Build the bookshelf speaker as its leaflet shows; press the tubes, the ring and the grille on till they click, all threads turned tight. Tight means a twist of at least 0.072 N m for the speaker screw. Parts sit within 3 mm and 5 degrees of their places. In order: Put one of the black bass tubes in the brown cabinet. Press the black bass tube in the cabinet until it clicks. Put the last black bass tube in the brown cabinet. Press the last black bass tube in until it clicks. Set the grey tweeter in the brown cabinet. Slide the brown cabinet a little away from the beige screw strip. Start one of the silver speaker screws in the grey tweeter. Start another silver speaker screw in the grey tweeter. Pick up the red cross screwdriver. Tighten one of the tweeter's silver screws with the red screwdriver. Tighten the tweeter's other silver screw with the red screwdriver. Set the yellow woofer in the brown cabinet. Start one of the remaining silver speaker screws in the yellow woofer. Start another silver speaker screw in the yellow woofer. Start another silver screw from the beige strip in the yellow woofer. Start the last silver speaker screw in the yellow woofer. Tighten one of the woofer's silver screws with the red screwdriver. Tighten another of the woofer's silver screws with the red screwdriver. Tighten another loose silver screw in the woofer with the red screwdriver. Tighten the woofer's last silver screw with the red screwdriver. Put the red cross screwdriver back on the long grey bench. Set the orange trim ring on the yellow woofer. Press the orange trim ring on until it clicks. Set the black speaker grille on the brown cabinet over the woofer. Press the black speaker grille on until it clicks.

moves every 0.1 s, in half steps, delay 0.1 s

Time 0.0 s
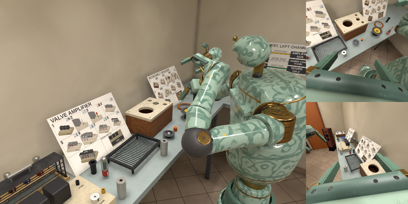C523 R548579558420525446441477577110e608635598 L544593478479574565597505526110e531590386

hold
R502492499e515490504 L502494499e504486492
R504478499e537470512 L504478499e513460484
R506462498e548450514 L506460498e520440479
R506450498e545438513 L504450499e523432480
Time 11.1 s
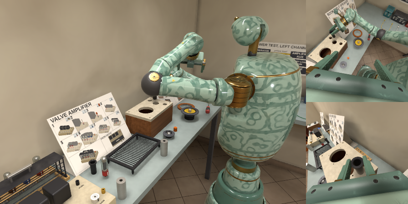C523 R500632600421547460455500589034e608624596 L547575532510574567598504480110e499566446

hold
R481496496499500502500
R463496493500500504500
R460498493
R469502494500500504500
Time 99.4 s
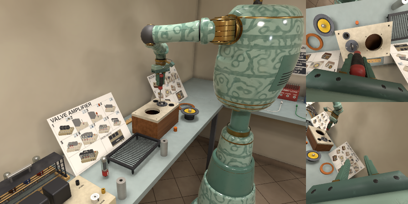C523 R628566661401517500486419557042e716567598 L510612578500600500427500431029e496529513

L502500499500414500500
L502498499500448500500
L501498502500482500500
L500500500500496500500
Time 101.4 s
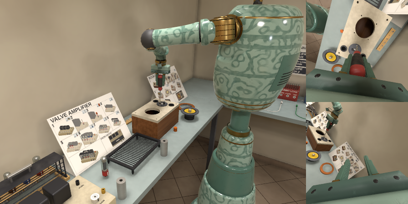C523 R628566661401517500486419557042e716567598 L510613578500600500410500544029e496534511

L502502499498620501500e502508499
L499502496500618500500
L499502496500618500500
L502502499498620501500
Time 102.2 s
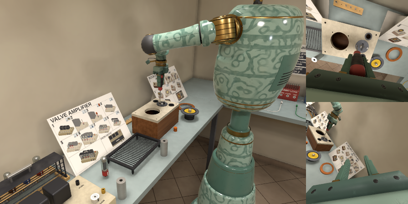C523 R628566661401517500486419557042e716567598 L510613578501600500562499579029e496539509

L502502499500618503500
L498502501498606501500
L497500500500588500500e500502500
L499494498500552500500
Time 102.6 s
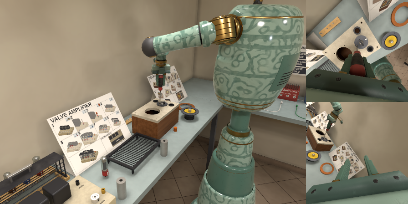C523 R628566661401517500486419557042e716567598 L510613578500600500600500506029e497542509

L500488500500512500500
L500490500500460500500
L500496500500418500500
L500498500500396500500
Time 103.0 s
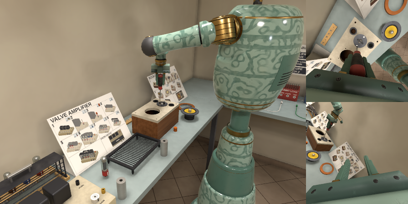C523 R628566661401517500486419557042e716567598 L510612577500600500600500496029e496541509

L502498499500386500500
L503498500500382500500
L503498500500382500500
L503498500500382500500
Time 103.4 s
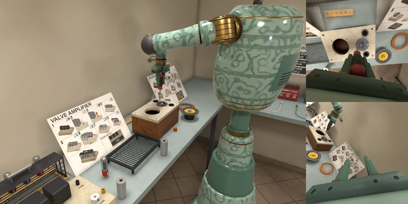C523 R628566661401517500486419557042e716567598 L510612578500600500570500571029e496539509

L500500497502382499500e497482502
L499500498502382499500
L498498501499382498500
L498498501499382498500
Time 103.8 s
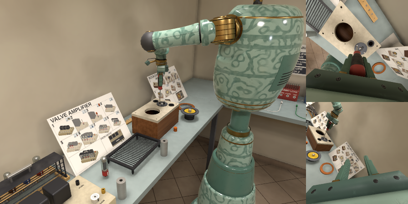C523 R628566661401517500486419557042e716567598 L510612578500600500490500599029e496536510

L500498500500384500500
L500498500500382500500
L500498500500382500500
L502500499500380500500
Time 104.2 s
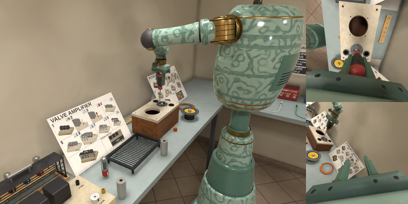C523 R628566661401517500486419557042e716567598 L510612578500600500416500555029e496533511

L502498499502382499500e499480506
L497500500500382497500
L496498498500382497500
L500500497500382500500
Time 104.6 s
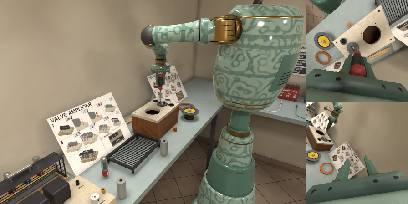C523 R628566661401517500486419557042e716567598 L510612578501600500405500469029e496530513

L500498497500384500500
L502498499500396500500
L502498499500412500500
L501498502500448500500
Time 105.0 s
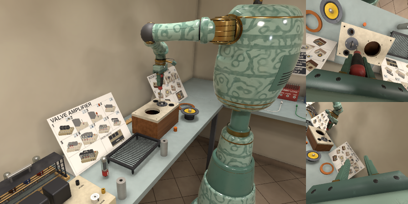C523 R628566661401517500486419557042e716567598 L509612578500600500460500408029e496527514

hold
L499500498500498500500
hold
hold
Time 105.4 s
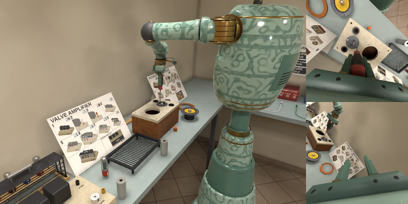C523 R628566661401517500486419557042e716567598 L510612578500600500482500402029e496526514

hold
L500504500
L500510500500506500500
L500508500500542500500e501506502
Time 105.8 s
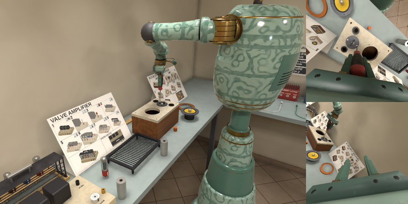C523 R628566661401517500486419557042e716567598 L509613578500600500482500402029e496526514

L500504500500580500500e500504500
L500502500500604500500
L500502500500614500500
L502502499500618500500
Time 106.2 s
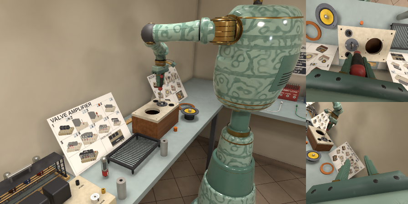C523 R628566661401517500486419557042e716567598 L510613578500600500428500430029e496528514

L502502499500620500500
L502502499500620500500
L503502500498620501500
L503502500498618501500
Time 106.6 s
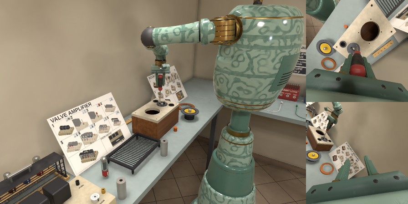C523 R628566661401517500486419557042e716567598 L510613578500600500401500512029e496532512

L502502499500620500500
L502502496500618500500
L500502497500618500500e501510494
L500502497500618500500
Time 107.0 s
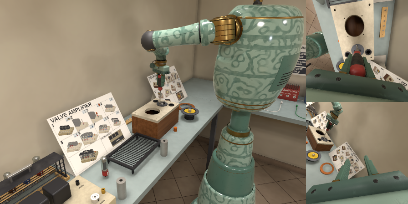C523 R628566661401517500486419557042e716567598 L510613578500600500447500585029e496535511

L500502497500618500500
L499502498500618500500
L498502497500618500500
L499502496501618502500
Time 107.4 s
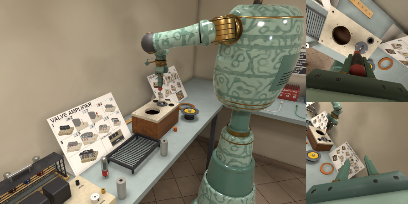C523 R628566661401517500486419557042e716567598 L510613578501600500533500594029e496538510

L502502499500618503500
L502502499500618503500e501506502
L500502500498616501500
L497502500500606500500
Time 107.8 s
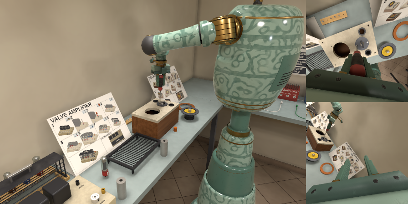C523 R628566661401517500486419557042e716567598 L510614577500600500594500535029e496540509

L497500500500588500500
L500494497501552502500
L502490499501512502500
L500490500500460500500
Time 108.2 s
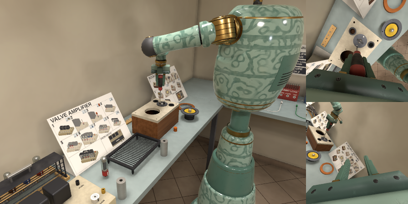C523 R628566661401517500486419557042e716567598 L510613577500600500599500483029e496542508

L498494501499418498500
L503498500500396500500
L503500500500386500500
L503498500500382500500e498482504
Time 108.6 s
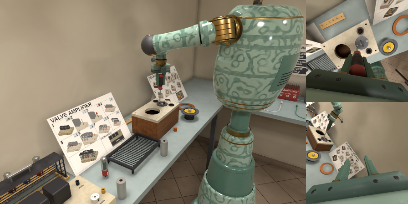C523 R628566661401517500486419557042e716567598 L510612578500600500590500544029e496540509

L500498497502382499500
L501498502500384500500
L500498503499382498500
L498498501499382498500
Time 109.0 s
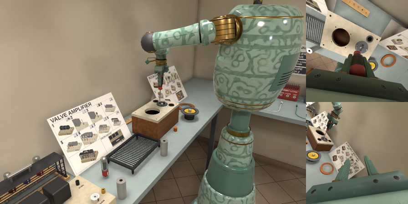C523 R628566661401517500486419557042e716567598 L510612578500600500523500597029e496537510

L500498500500382500500
L500500500500382500500e498480504
L500500500500382500500
L500498500500382500500
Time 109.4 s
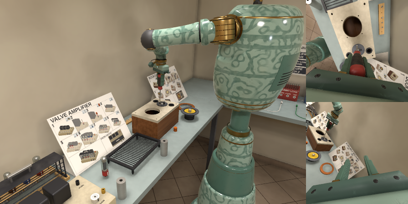C523 R628566661401517500486419557042e716567598 L510612578500600500438500579029e496534511

L503498500500382500500
L502498499500382500500
L499498498502382499500
L498498497502382499500
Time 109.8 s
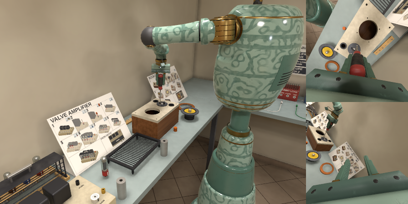C523 R628566661401517500486419557042e716567598 L510612578500600500400500502029e496531513

L499500498500382500500e501480507
L500500500500382500500
L499498498502384499500
L500498497502394499500
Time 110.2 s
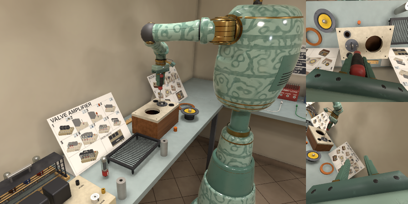C523 R628566661401517500486419557042e716567598 L510612578500600500435500424029e496527514

L499498498499412498500
L497498500499450498500
L500498500500482500500
hold
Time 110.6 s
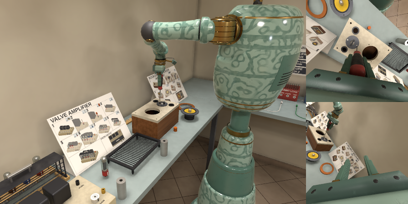C523 R628566661401517500486419557042e716567598 L509612578501600500482500402029e496525515

hold
L500506500
L500512500500508500500
L500510500500542500500
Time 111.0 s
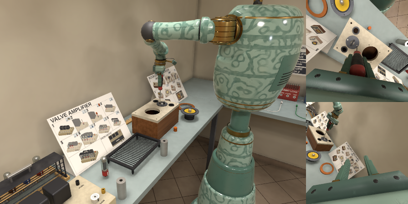C523 R628566661401517500486419557042e716567598 L509613578500600500482500402029e496525515

L500502500500580500500
L500502500500604500500e499512496
L500502500500616500500
L500502500500618500500
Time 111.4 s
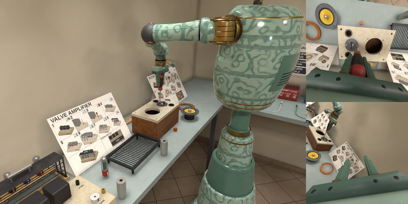C523 R628566661401517500486419557042e716567598 L510613578500600500428500430029e496528515

L503502500500620500500
L503502500500620500500
L502502499500618500500
L500502497502618499500e499512493
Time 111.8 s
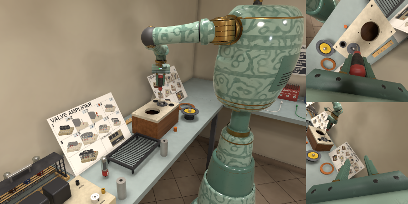C523 R628566661401517500486419557042e716567598 L510614578500600499401500512029e496531513

L503502498500620500500
L502502499500620500500
L500502497500620500500
L500502497500618500500
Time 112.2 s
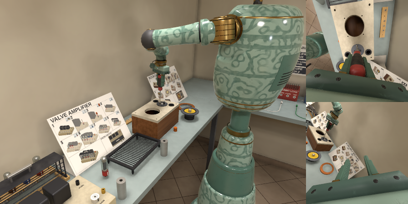C523 R628566661401517500486419557042e716567598 L510614578500600500447500585029e496534512

L500502497500618500500
L500502497500620500500
L500502497500618500500e499506493
L499502498500618500500
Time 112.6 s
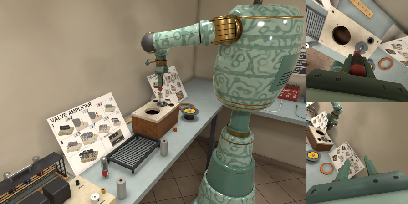C523 R628566661401517500486419557042e716567598 L510614578500600500533500595029e496537511

L499502498500618500500
L499502496501620502500
L499502496501618502500
L497502500500604500500
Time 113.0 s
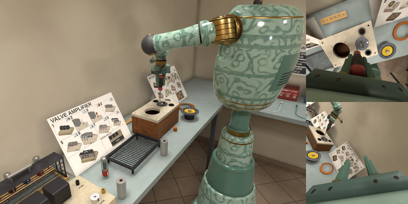C523 R628566661401517500486419557042e716567598 L510614577500600500594500534029e496539509

L498500501498588501500
L497496500500552500500
L499490498500512500500
L500490500500460500500
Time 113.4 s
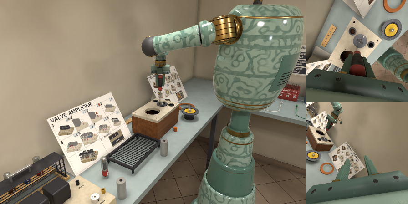C523 R628566661401517500486419557042e716567598 L510613577501600500599499483029e497541509

L503494498501418502500
L502498499500396500500e497484502
L503498500500386500500
L503498500500382500500
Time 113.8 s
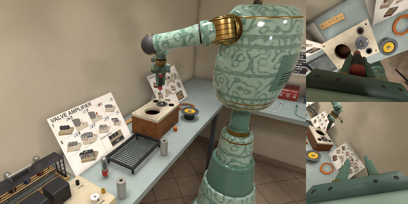C523 R628566661401517500486419557042e716567598 L510612577500600500590500544029e496539509

L503500500500382500500
L498498501500382497500
L497498500500382497500
L503498500500382500500e499482508
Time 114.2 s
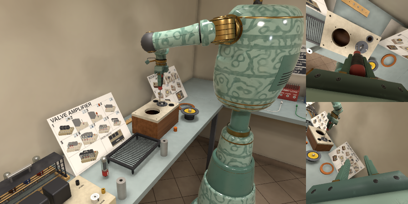C523 R628566661401517500486419557042e716567598 L510612578501600500523500597029e496537510

L503498500500382500500
L501498502500382500500
L497500502499382498500
L498500501499382498500
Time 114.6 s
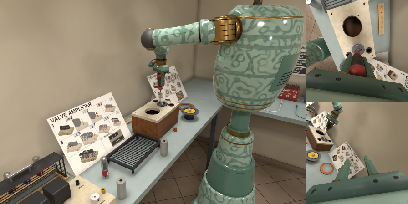C523 R628566661401517500486419557042e716567598 L510612578500600500439500579029e496533511

L500498500500382500500e499480506
L499498498500382500500
L500498500500380500500
L502500499500382500500
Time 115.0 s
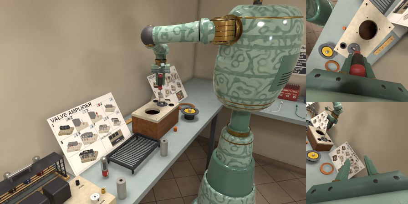C523 R628566661401517500486419557042e716567598 L510612578500600500400500502029e496530513

L498498497502382499500
L498498497502382499500e500482503
L502498499500384500500
L502498499500396500500
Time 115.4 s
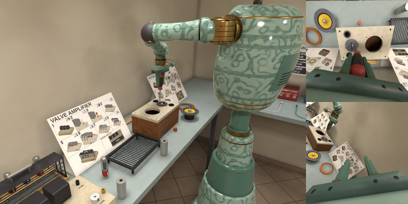C523 R628566661401517500486419557042e716567598 L509612578500600500435500424029e496527514

L502500499500414500500
L498498497502448499500
L498498497
L500500500500498500500
